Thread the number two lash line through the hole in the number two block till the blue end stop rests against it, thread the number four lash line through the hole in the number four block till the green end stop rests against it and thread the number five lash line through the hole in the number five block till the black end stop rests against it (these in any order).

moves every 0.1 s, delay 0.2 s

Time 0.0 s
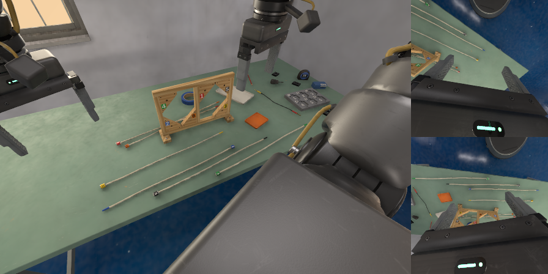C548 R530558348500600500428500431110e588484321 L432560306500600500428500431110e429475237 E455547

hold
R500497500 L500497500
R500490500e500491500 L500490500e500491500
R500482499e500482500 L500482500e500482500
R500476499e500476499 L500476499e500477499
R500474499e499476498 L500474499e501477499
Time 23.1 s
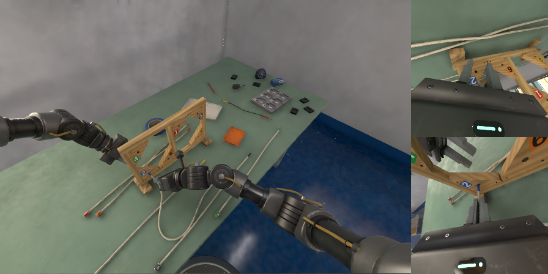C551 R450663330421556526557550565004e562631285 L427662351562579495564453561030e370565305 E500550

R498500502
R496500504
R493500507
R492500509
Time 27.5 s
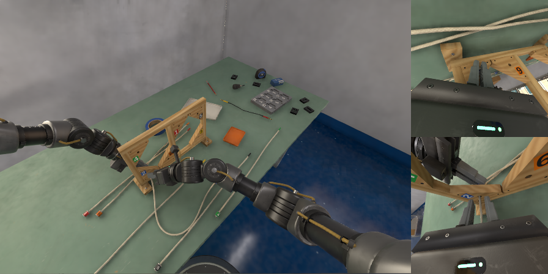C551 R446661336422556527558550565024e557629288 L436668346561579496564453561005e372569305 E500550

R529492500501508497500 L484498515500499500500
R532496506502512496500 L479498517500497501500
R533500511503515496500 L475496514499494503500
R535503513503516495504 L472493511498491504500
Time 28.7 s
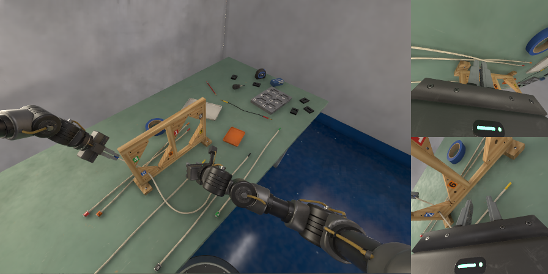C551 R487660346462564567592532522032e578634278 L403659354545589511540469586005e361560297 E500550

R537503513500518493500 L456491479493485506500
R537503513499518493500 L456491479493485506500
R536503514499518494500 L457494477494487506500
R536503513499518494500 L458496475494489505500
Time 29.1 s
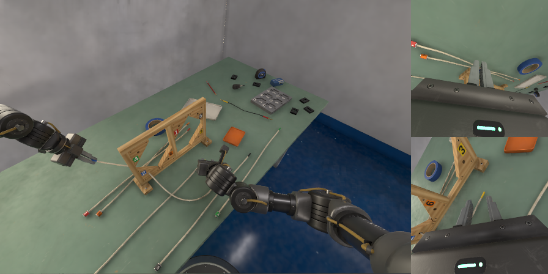C551 R503661350486566573597523498032e583628286 L384655346534593512522480595005e353555287 E500550

R537503512498518494500 L459500473495490505500
R536503511497518494500 L459502472495492504500
R536502511497518494500 L460504470495493503500
R535502510497517494500 L461504470495493503500
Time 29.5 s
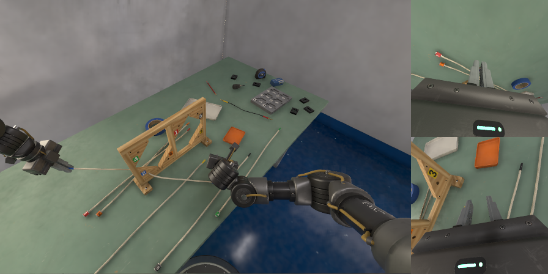C551 R519663355510569572595515472032e584618297 L366654336525596510507488599005e347553277 E500550

R537503511497518495500 L460505470495493503500
R535503509496517495500e497497503 L461505471495493503500
R532502508496516496500e496497503 L462506471495494503500e495506484
R526502507497513496500 L462506472497495502500
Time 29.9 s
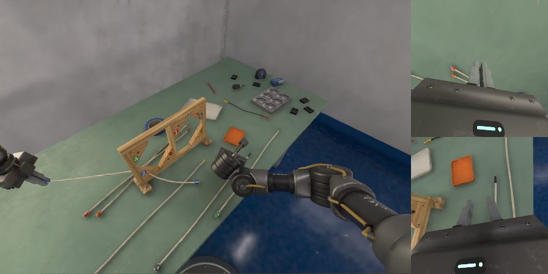C551 R536665360536571561583505445032e584615300 L347656322520598504496496600005e343554267 E500550

R519502504498510497500 L462508473498495501500
R512500503499506498500 L463509475499496501500
R506500501500503499500 L464510476499497501500
L465509477500498501500
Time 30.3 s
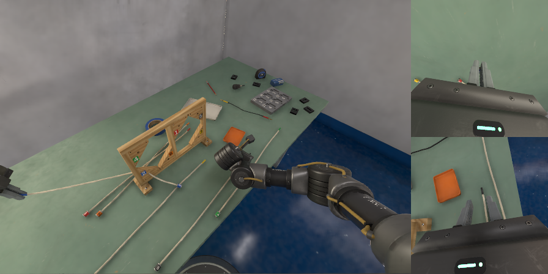C551 R544665361547571553575500434032e583615300 L332659312518598502489500599005e342557262 E500550

R500500500 L467509479500498501500
L470508481
L475506486500499500500
L479504490
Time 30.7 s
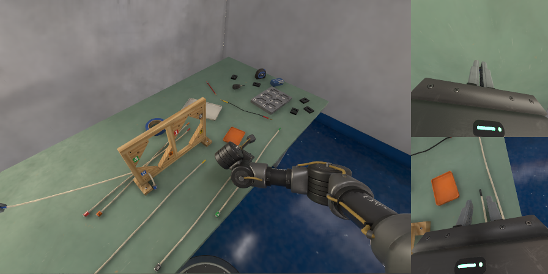C551 R545665362548571552574500432032e583615301 L318663303517598503486500599005e341559261 E500550

L483503493
L486503494500500501500
L488503495
L489502496
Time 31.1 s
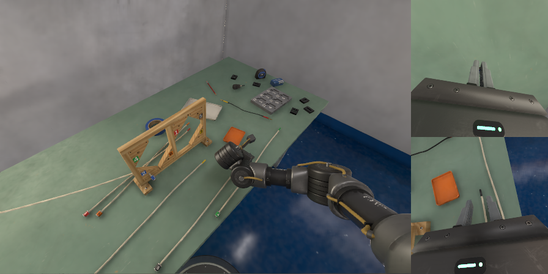C551 R545665362548571552574500432032e583615301 L309665299517598503485500599005e343563264 E500550

L492501497
L495500499
hold
L499500499
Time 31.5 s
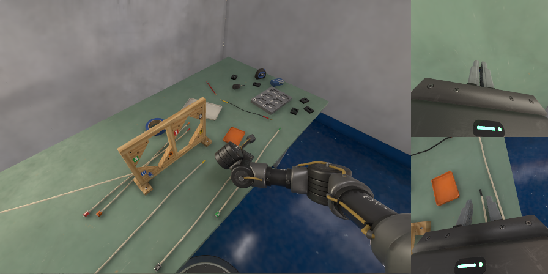C551 R545665362548571552574500432032e583615301 L305665297517598503485500599005e344565266 E500550

hold
hold
hold
hold
hold
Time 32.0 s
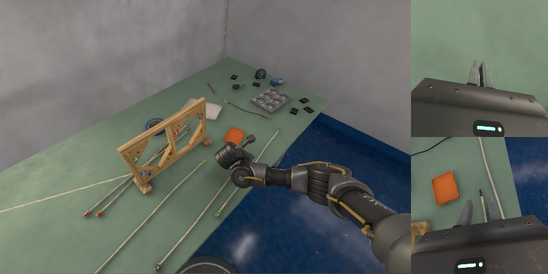C551 R545665362548571552574500432032e583615301 L305665297517598503485500599005e344566267 E500550

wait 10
L501502500500500499500
L504506501
L509511503500499498500
L514515505501499497500
L518518506501500495500
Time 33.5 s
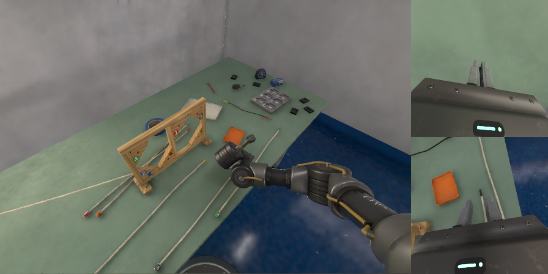C551 R545665362548571552574500432032e583615301 L306667298518598503485500599005e344567267 E500550

L519519507501500495510
L517518506501500496504
L513514504500500497521
L508508503500500498500
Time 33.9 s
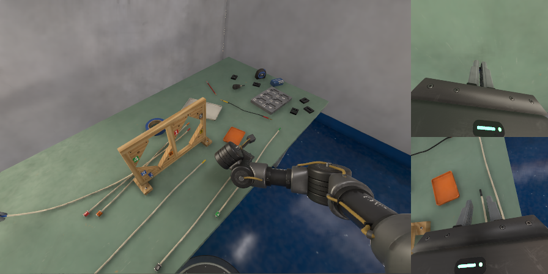C551 R545665362548571552574500432032e583615301 L313675300525597504485500599005e346571269 E500550

L504503501
L502499500
L501496500
L500489500
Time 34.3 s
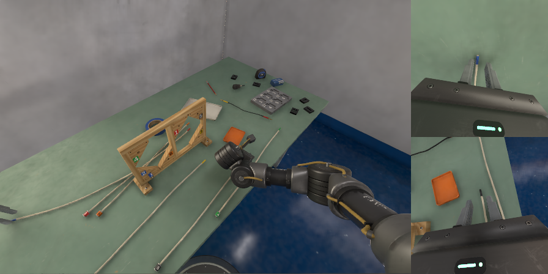C551 R545665362548571552574500432032e583615301 L316678301527596504485500599026e347574270 E500550

L500481500
L503470499
L506462497500500499503
L511456494
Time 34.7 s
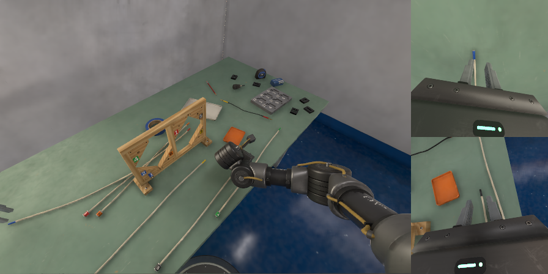C551 R545665362548571552574500432032e583615301 L317672301527596504485500599026e346570268 E500550

L516454493500500499506
L518457492
L517462493
L512472495
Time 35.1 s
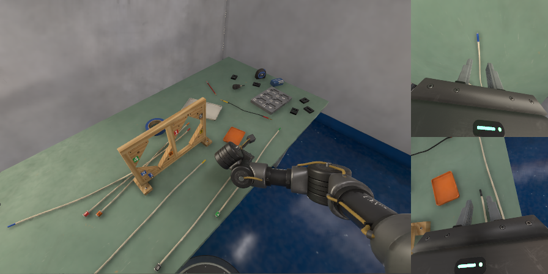C551 R545665362548571552574500432032e583615301 L321654299527596505484500599032e340558256 E500550

L508482497
L504492499
hold
hold
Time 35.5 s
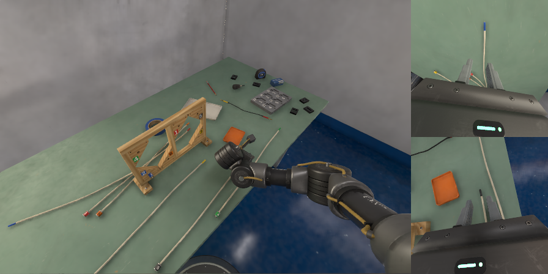C551 R545665362548571552574500432032e583615301 L326643297528596504484500599032e338554246 E500550

L500500499
hold
hold
hold
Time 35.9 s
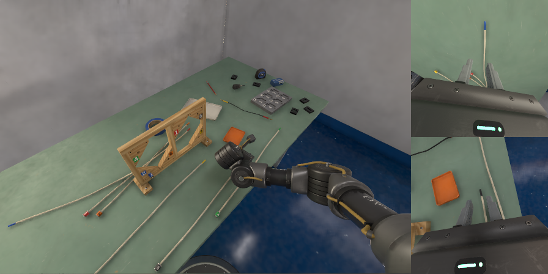C551 R545665362548571552574500432032e583615301 L326643297528596504484500599032e338554246 E500550

R501504500
R503510501500499500494
R504517501500498500500
R506522501500498500493
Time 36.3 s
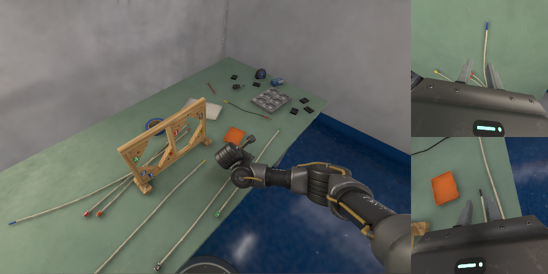C551 R546666362548571552574500433032e583615300 L326643297528596504484500599032e338554246 E500550

R504523501500498500500
R503520501
R501515501
R501512500
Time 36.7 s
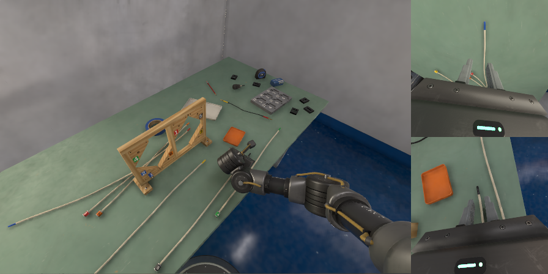C551 R547675362546571553576500435023e582621295 L326643297528596504484500599032e338554246 E500550

R500507500
R500504499
R500501500
hold
